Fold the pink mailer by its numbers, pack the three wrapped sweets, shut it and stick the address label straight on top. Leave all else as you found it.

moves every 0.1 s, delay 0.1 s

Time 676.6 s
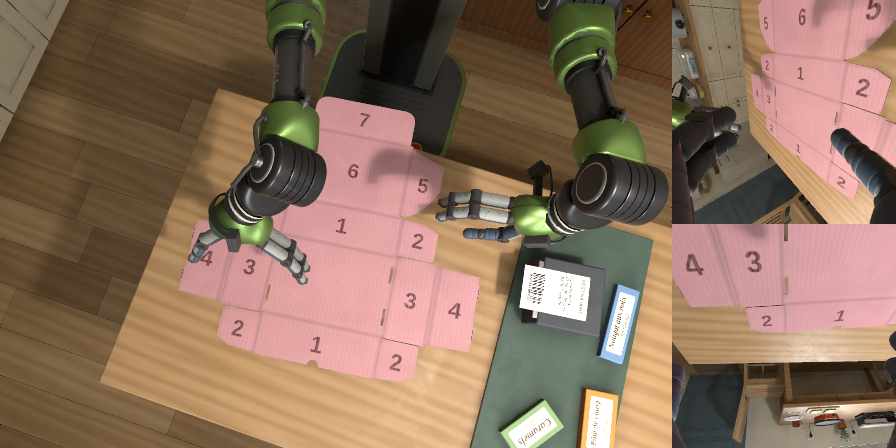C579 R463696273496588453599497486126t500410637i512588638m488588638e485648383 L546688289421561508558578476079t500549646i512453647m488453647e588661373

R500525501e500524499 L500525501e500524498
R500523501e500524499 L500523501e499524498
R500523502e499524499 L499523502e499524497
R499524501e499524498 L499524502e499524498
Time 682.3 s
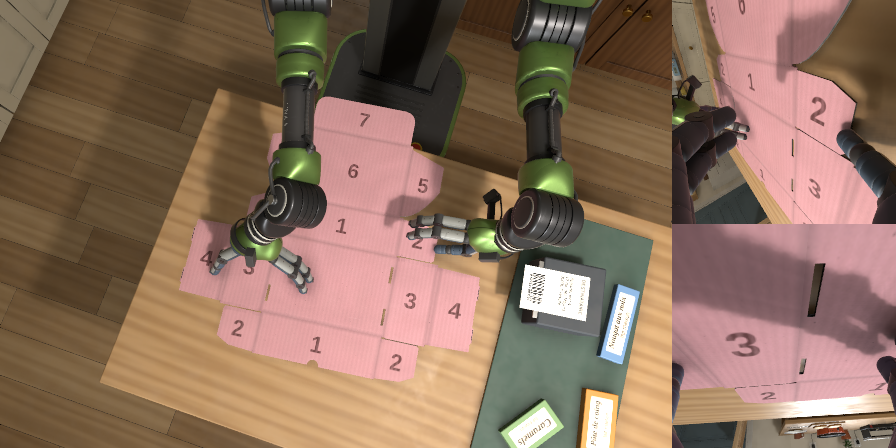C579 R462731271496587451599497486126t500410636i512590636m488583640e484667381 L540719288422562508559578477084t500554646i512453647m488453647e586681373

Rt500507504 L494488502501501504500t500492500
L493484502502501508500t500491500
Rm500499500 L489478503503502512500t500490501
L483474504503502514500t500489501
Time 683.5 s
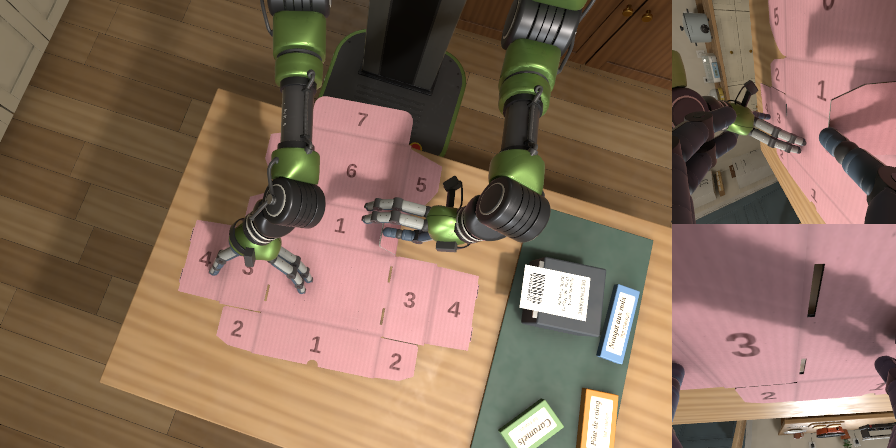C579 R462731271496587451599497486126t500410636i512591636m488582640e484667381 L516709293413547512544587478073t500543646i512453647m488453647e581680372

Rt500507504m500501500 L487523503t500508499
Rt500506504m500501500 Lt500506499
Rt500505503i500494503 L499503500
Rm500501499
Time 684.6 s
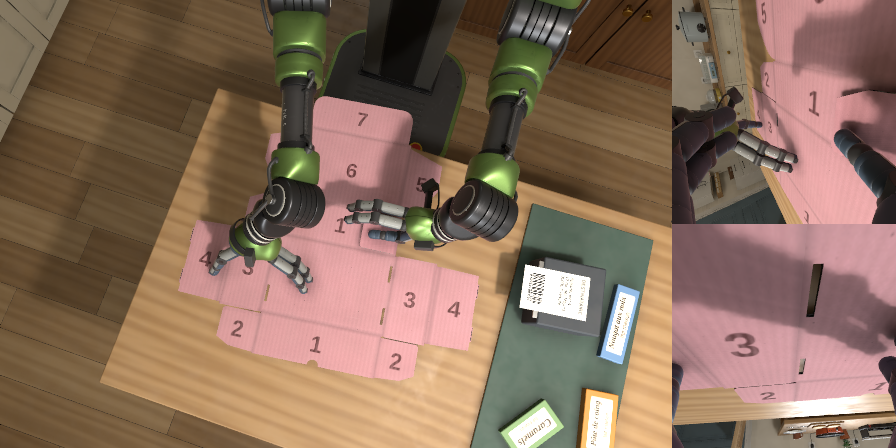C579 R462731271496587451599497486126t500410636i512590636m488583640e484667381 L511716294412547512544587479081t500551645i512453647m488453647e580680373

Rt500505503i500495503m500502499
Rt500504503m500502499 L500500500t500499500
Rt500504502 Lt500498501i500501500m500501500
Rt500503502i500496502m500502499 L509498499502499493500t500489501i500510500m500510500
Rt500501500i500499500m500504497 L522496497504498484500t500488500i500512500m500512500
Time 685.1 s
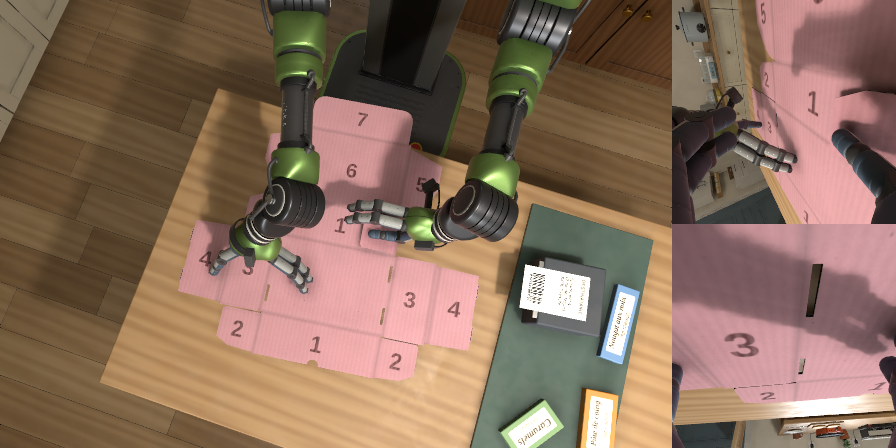C579 R462731271496587451599497487126t500409635i512590636m488585640e484667381 L512717294413548512545587479076t500547646i512454647m488454647e580680373

R501504503t500499499i500500499m500505496 L529496496504498477500t500489500i500512500m500512500
R501494503i500501499m500505496 L529501496503499475500t500488500i500512500m500512500
R501483504i500501500m500503498 L525507497501499475500t500488500i500512500m500512500
R500474503 L521511498500500476500t500494499i500504499m500504499
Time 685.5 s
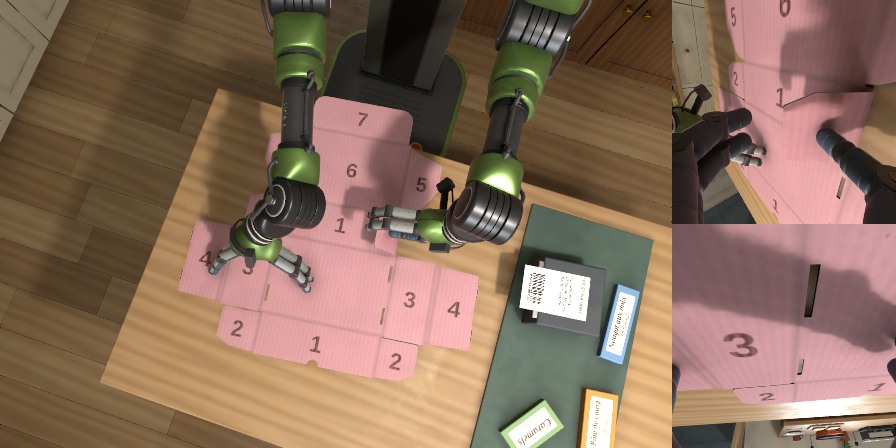C579 R462731271496588452599497487126t500408634i512590635m488590636e484667381 L522717293428568513566573484050t500534646i512467647m488467647e579679370

R500476503499500500500 L515510501499500482500t500486496i500512497m500512497
Lt500478492i500518495m500518495
R500495502 Lt500501500i500499500m500499500
L500500500500500499500t500507503i500496502m500496502
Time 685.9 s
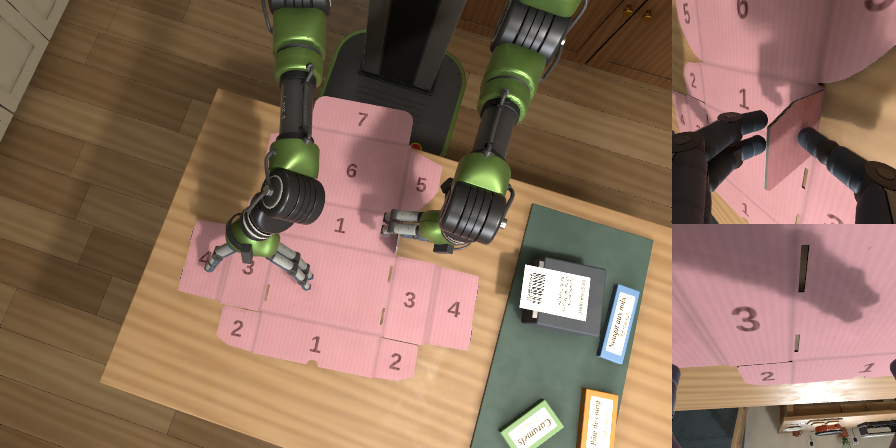C579 R462723272496587451599497487126t500408634i512591636m488591636e484669383 L527720293442581512579559483016t500515641i512482644m488482644e577678368

hold
hold
hold
R500499501 L500500502
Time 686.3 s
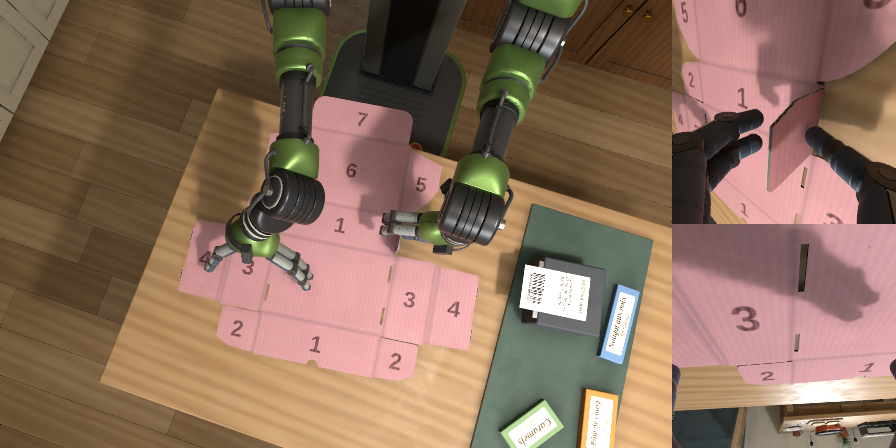C579 R462724272496587451599497487126t500408634i512591636m488591636e484669383 L527720292443581513579559483035t500527646i512475647m488475647e576678368

L500500503
R500500500
L500499502
hold
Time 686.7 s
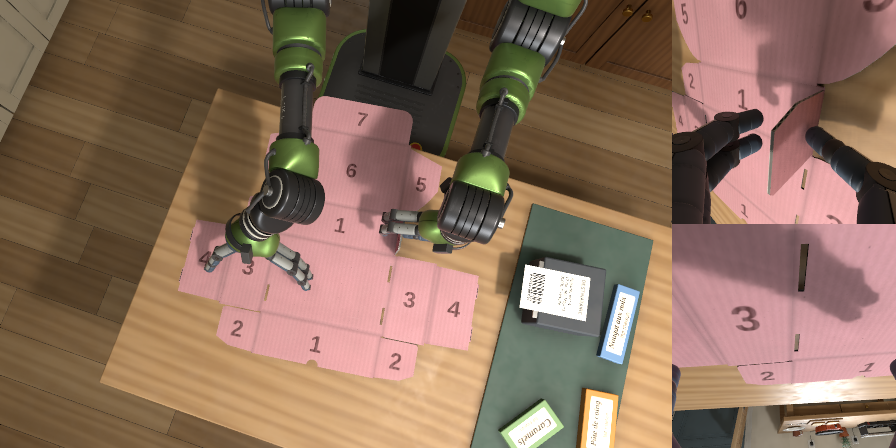C579 R462724272496587451599497487126t500408634i512591636m488591636e484668383 L527720293443581512579559483035t500527646i512475647m488475647e577678368

hold
R502486518508500497500t500501501i500497502m500499501 Lt500498500i500502500m500502500
R505472535516499493500t500510507i500488508m500490507 Lt500495500i500505500m500505500
R505464548521499490500t500512508i500487509m500488508 Lt500495500
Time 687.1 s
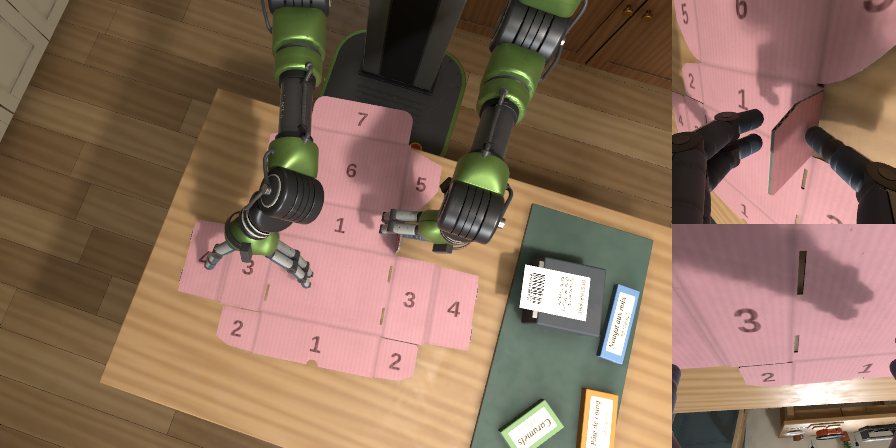C579 R463720276499591459599495486126t500410636i512588638m488589637e484669384 L527720293443581513579559483032t500525646i512476647m488476647e577678368

R503464553521499488500t500512508i500487508m500488508 Lt500495500i500505500m500505500
R500468556516501488500t500511506i500487505m500489506 Lt500494500i500505500m500505500
R496471557510502488500t500511504i500487503m500489504 Lt500494500i500505500m500505500
R490476559504503489500t500511502i500490501m500489502 Lt500494500i500505500m500505500
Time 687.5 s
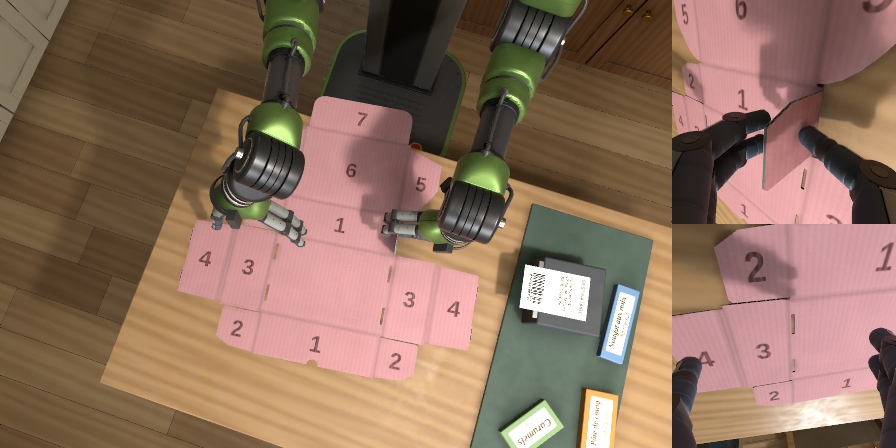C579 R463708296512597477597484484126t500425645i512572646m488575645e481673389 L527720293443581513579559483020t500519646i512482647m488482647e577678368

R482478558501503489500t500513501i500487501m500489501 Lt500494500i500505500m500505500
R474481557499504490500t500512500i500487500m500487500 Lt500494500i500505500m500505500
R467484554499505490500t500511500i500487500m500488500 Lt500494500i500505500m500505500
R461487551498506491500t500511500i500488500m500488500 Lt500494500i500505500m500505500
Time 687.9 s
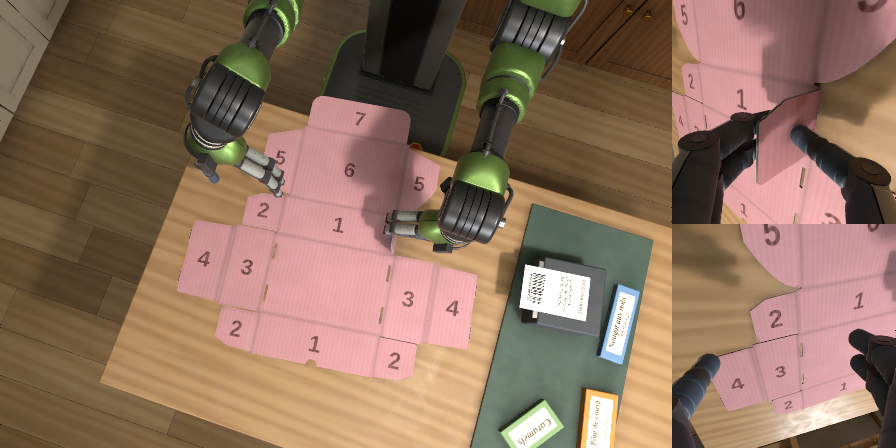C579 R455701316523594475593471479101t500440646i512557647m488560646e477679402 L527720293443581512579559483009t500513646i512487647m488487647e577678368

R457490548498506491500t500511500i500495500m500489500 Lt500499500i500502500m500505500
R455492545497506492500t500504500i500495500m500494500 Lt500497499m500501500
R456495542498506492500t500504500i500497500m500495500 Lt500489495i500508497m500507497
R470497529498505495500i500497500 Lt500480489i500515493m500513493
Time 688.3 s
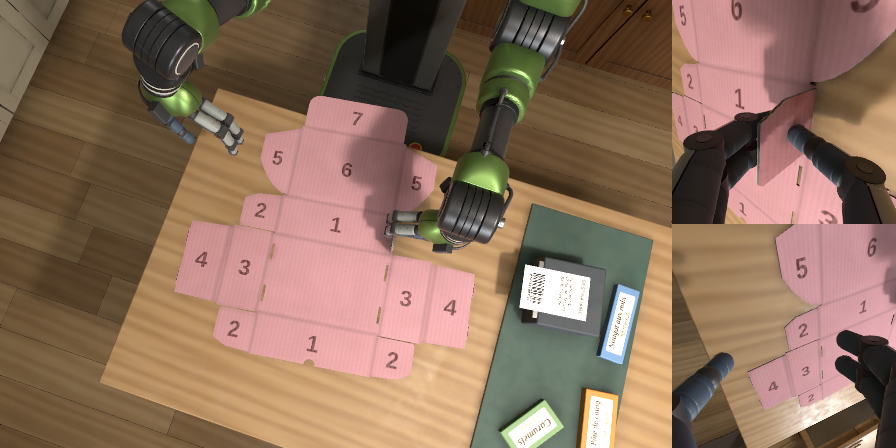C579 R440698332532590470588460473085t500448646i512550646m488550646e472681412 L527720293443581512579559483004t500510646i512489647m488490647e577678368

R485499514t500509500i500493500m500493500 Lt500475485i500520490m500519490
Rt500502500i500498500m500498500 Lt500479488
R501499500i500501500m500500501
Ri500502500m500502500
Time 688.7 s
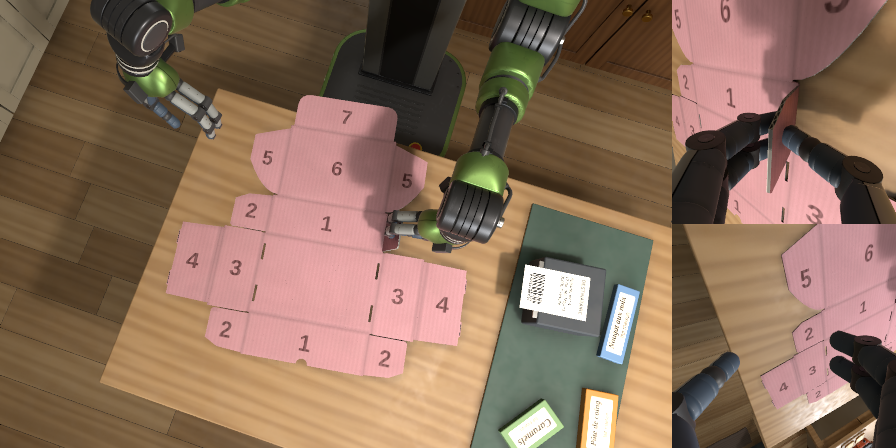C579 R435698335533589469586458471076t500453646i512546646m488546646e471682413 L527720293443581512579559483000t500506643i512491646m488492645e576678368

Ri500502500
L501499501t500481489
hold
L502499501
hold
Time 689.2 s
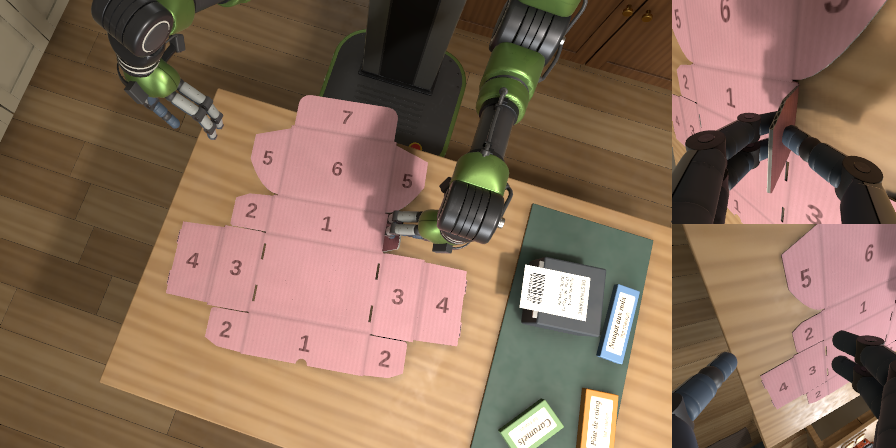C579 R436697335533589469586458471079t500451646i512548647m488548646e471681413 L527720293443581512579559483000t500506643i512492645m488492645e577678368

hold
hold
R490500510497502494500 L495498510500494500500
R479500519494504489500 L488498520500489501500
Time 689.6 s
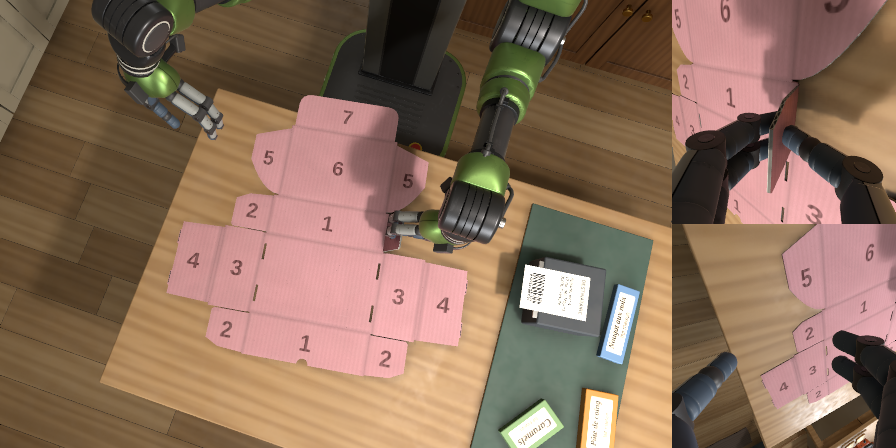C579 R435698335534588468586457471079t500451646i512548647m488548646e471682414 L527720293443581511580559485000t500506643i512492645m488492645e577678369

R471501526492506485500 L483498527500484501500
R471500526492506485500 L480498530500483501500
R481500518495504490500 L478498531500481501500
L475498532500478501500
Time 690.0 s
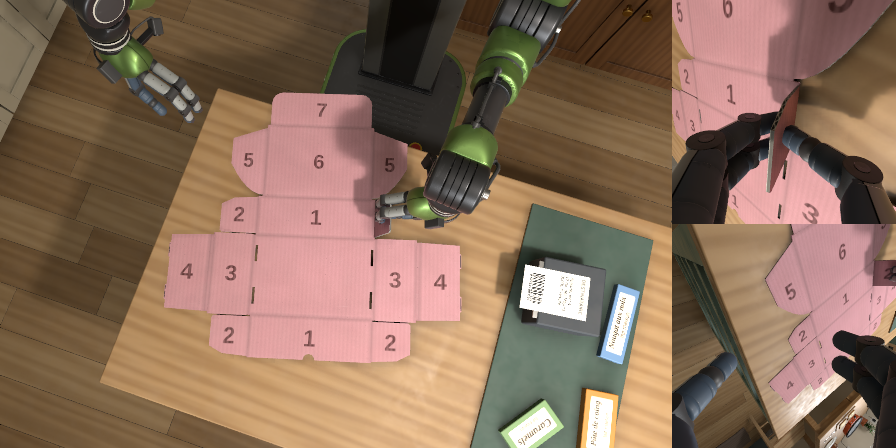C579 R425698344546578457574440471079t500451646i512548647m488548646e467682418 L520720303441581499581559502000t500506643i512492645m488492645e578682379

L471498533500475502500
R501499500 L467499533500474502500
R501499501 L465499533500473502500
L463499531499472502500
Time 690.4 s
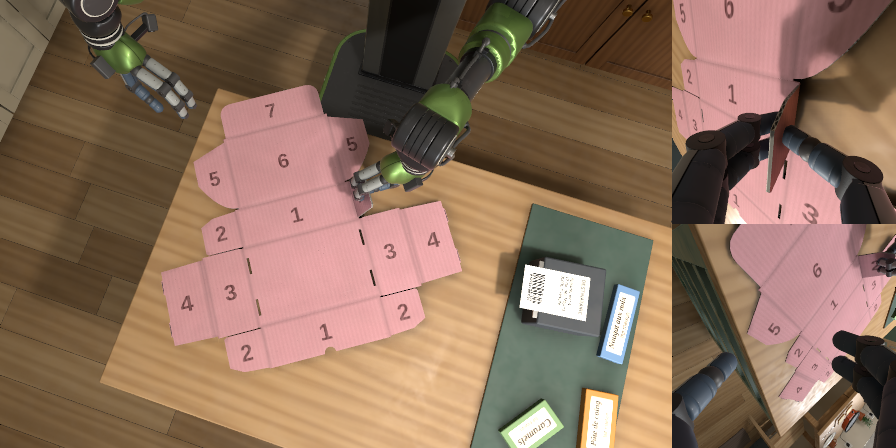C579 R425698344546578457574440470079t500451646i512548647m488548646e467682418 L508720314443580480575560527000t500506643i512492645m488492645e578684387

L462499529499472502500
L462499526499472502500t500481490m500518491
L463500523500472501500
L463499519500472500500
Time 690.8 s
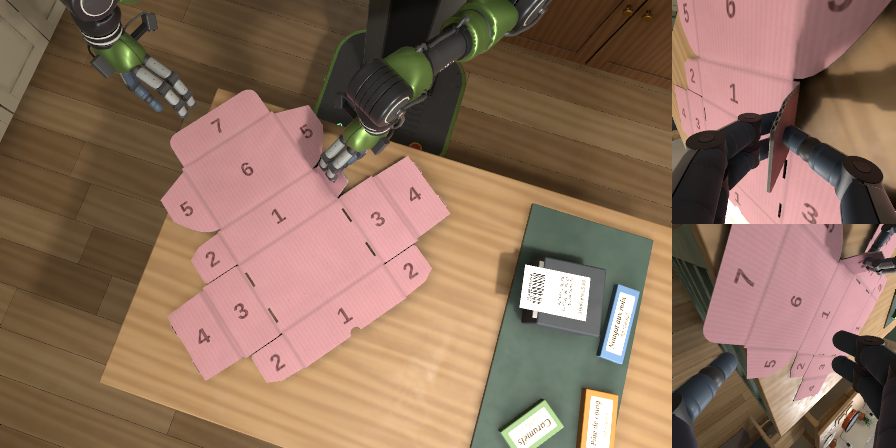C579 R425698344546578457574440470079t500451646i512548647m488548646e467682418 L494720323453579460561562550000t500506644i512492645m488492645e575684390

L463499516502472499500
L464499513504473498500
L466498511506473497500
L467498508507473497500
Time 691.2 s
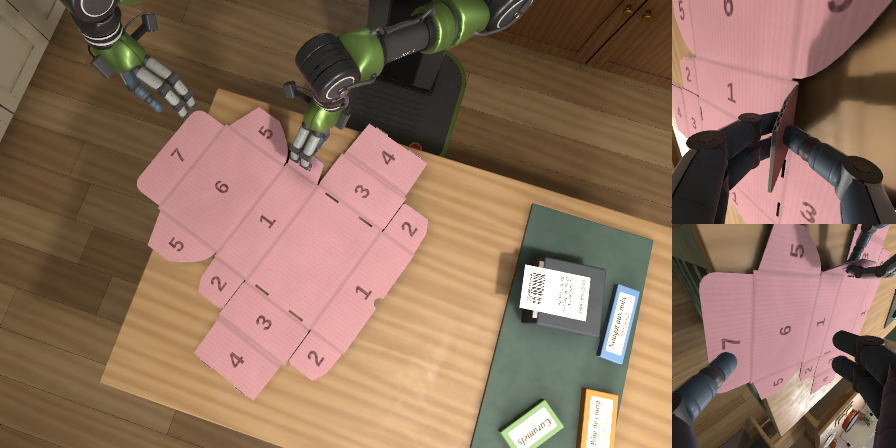C579 R425698344546578457574440470079t500451646i512548647m488548646e467682418 L481720328470581450542558570000t500506644i512492645m488492645e563680387

L470498506508473497500
L472498504508474497500
L475498502510474497500
L477498500512475498500
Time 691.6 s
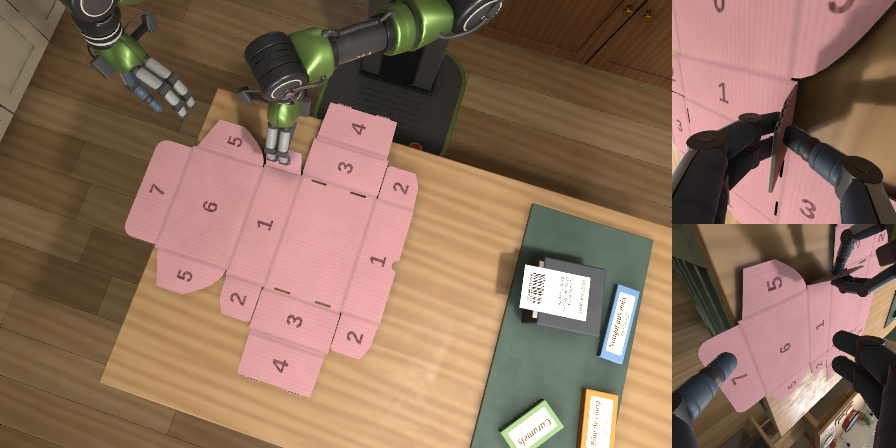C579 R425698344546578457574440470079t500451646i512548647m488548646e467682418 L471720329488586451521550584000t500507644i512493645m488492645e552675383

L480498496513475499500
L482498492513475500500
L484498487513475501500
L486498483512475502500
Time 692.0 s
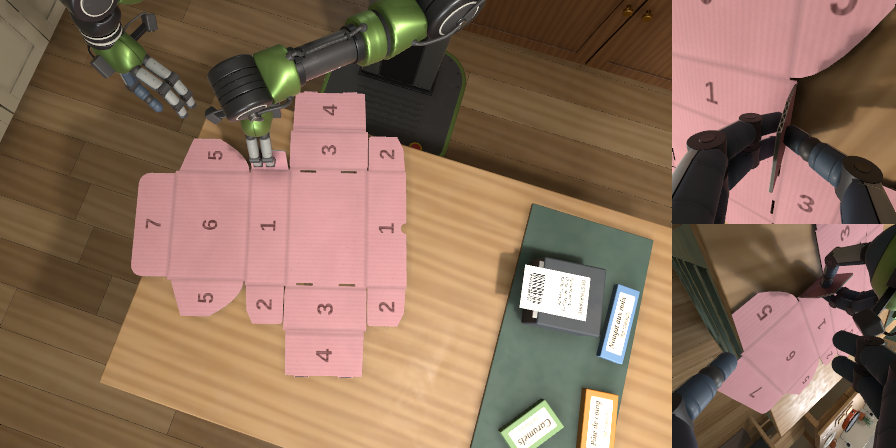C579 R425698344546578457574440470079t500451646i512548647m488548646e467682418 L464720328504593464493536593000t500507644i512493645m488492645e540666375

L488498478511475503500
L491498474510474504500
L493498471509474505500
L495499470508474505500
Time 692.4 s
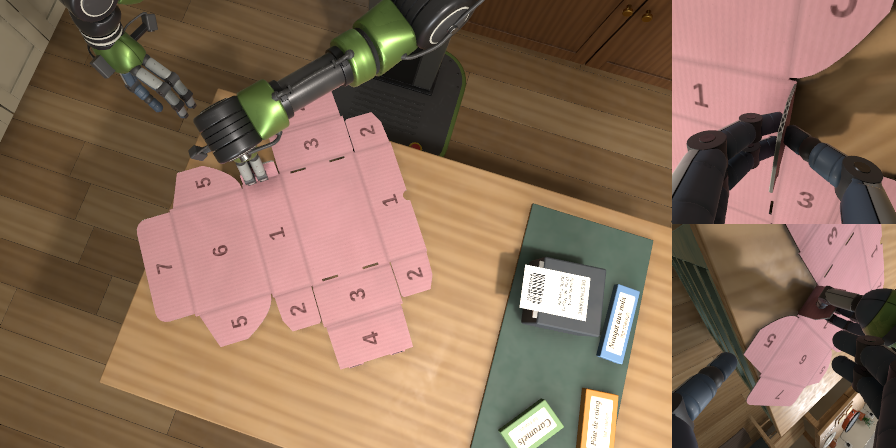C579 R425698344546578457574440470079t500451646i512548647m488548646e467682418 L459720319510598481459521589000t500507644i512493645m488492645e532653363

L499499469507474505500
L502499469506473505500
L506499469505473505500
L509499470503473504500
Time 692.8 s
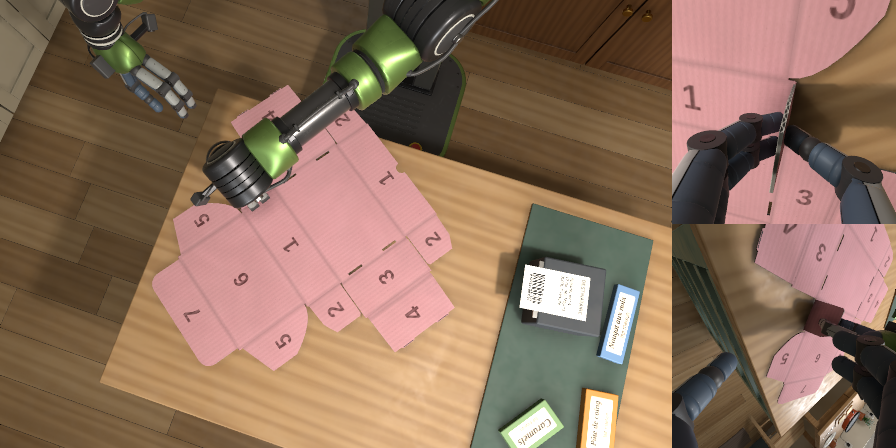C579 R425698344546578457574440470079t500451646i512548647m488548646e467682418 L458720309509599492434512574000t500507644i512493645m488492645e531647356

L513499471502473503500
L516499472501473503500
L519500474501474503500
L520501476500476503500
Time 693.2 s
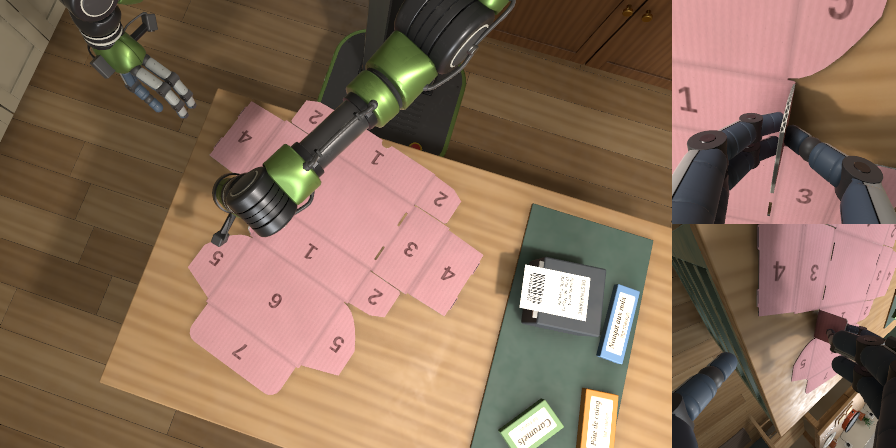C579 R425698344546578457574440470079t500451646i512548647m488548646e467682418 L463720297506600498411507545000t500507644i512493645m488492645e537648350

L515500484500483502500
hold
hold
hold
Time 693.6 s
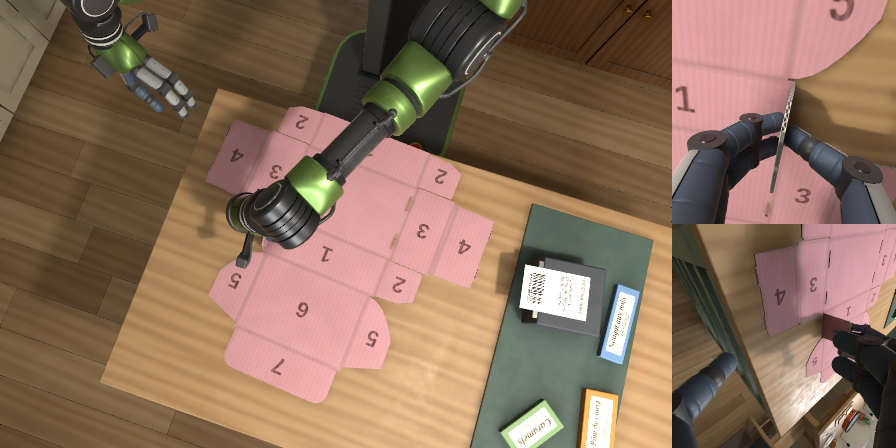C579 R425698344546578457574440470079t500451646i512548647m488548646e467682418 L467720292505600499405505531000t500507644i512493645m488492645e540651350

hold
hold
R502499500
R503499500
Lt500481490i500515493m500519490
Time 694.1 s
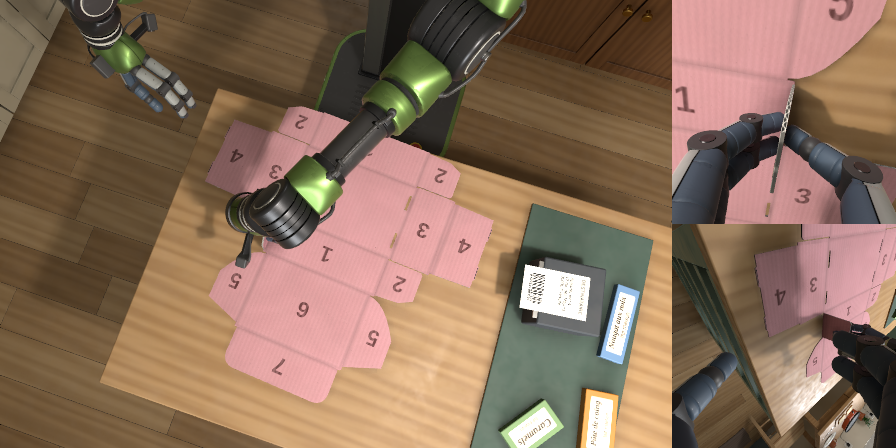C579 R425698344546578457574440470079t500451646i512548647m488548646e467682418 L467720292505600499405505531000t500507644i512493645m488492645e540651350

hold
hold
L502499503500495500500
L503499505500491500500
L503499505500492500500
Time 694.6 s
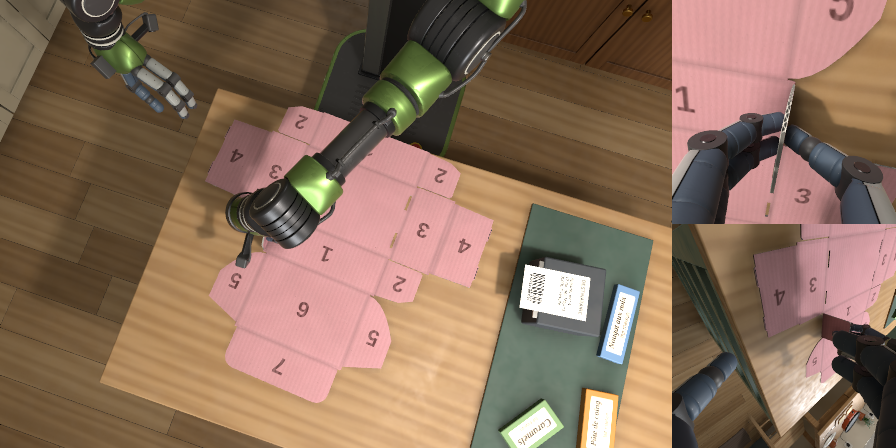C579 R425698344546578457574440470079t500451646i512548647m488548646e467682418 L467720293505600499404505528000t500507644i512494645m488492645e541652351

hold
hold
hold
Lt500485493i500510496m500515493
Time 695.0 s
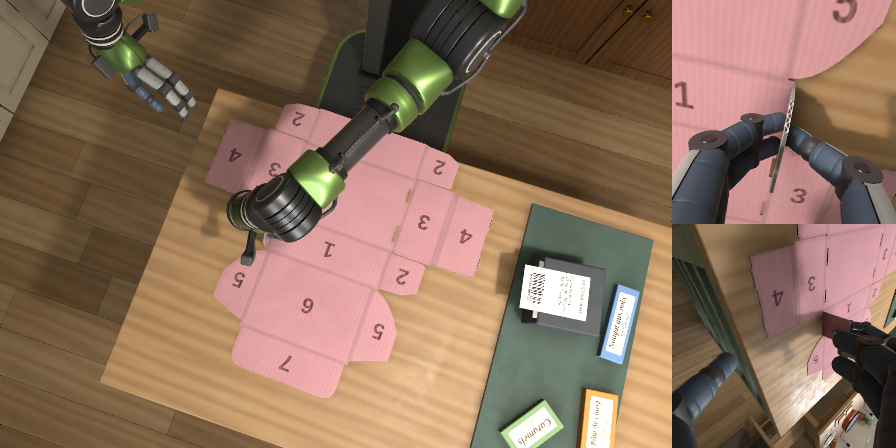C579 R425698344546578457574440470079t500451646i512548647m488548646e467682418 L467720294505600499403505523000t500507644i512494645m488492645e541654352

Lt500495498i500504499m500505498
Lt500501500i500499500m500499500
Lt500502500i500498500m500498500
Lt500503500i500497500m500497500
Lt500504500i500496500m500496500
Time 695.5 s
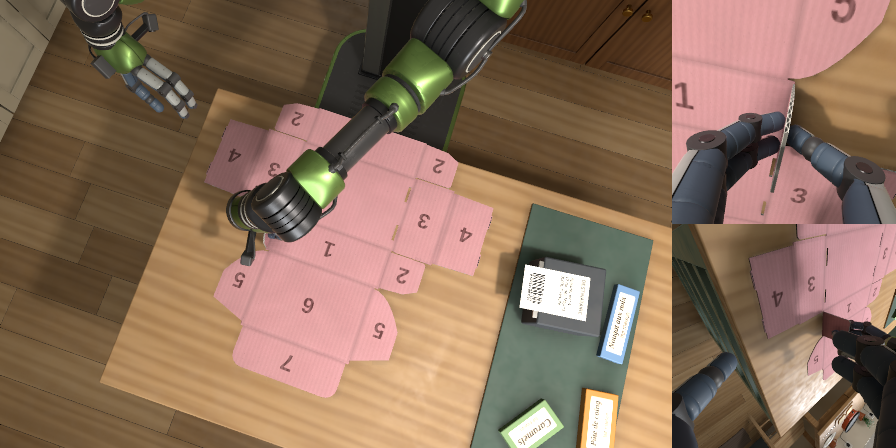C579 R425698344546578457574440470079t500451646i512548647m488548646e467682418 L467720294505600499403505523002t500510645i512492645m488490646e541654352

Lt500515500i500487501m500487501
Lt500515500i500485501m500487501
Li500487501m500489501
Lt500506500m500494500
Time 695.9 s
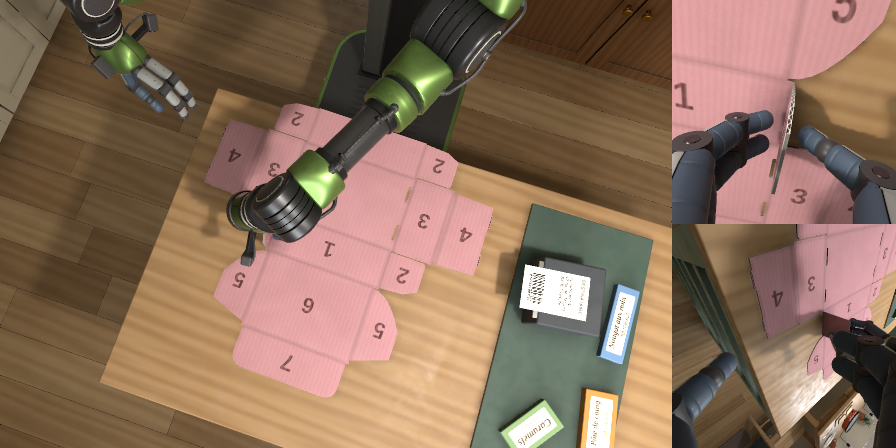C579 R425698344546578457574440470079t500451646i512548647m488548646e467682418 L467720294505600499403505523026t500523645i512480646m488479646e541654352

Li500496500
Li500498500
L502497501
L502487501
L502475501
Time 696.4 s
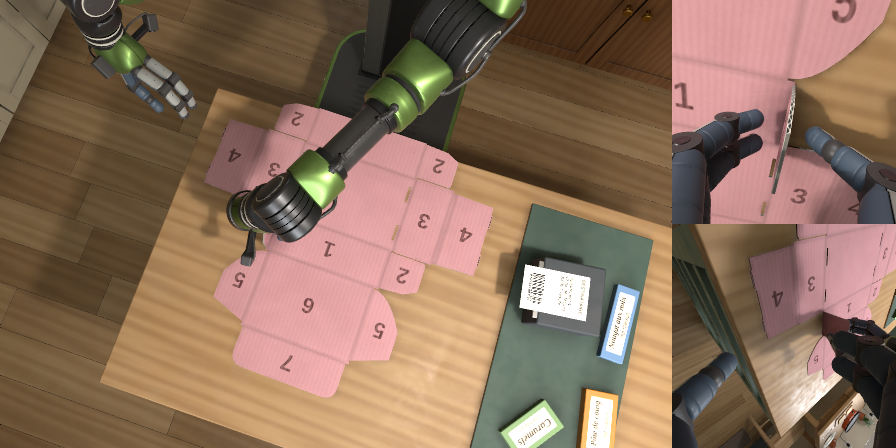C579 R425698344546578457574440470079t500451646i512548647m488548646e467682418 L467720294505600499403505523034t500526645i512475646m488475646e541654352

L501467501
L501466501
L501476501
hold
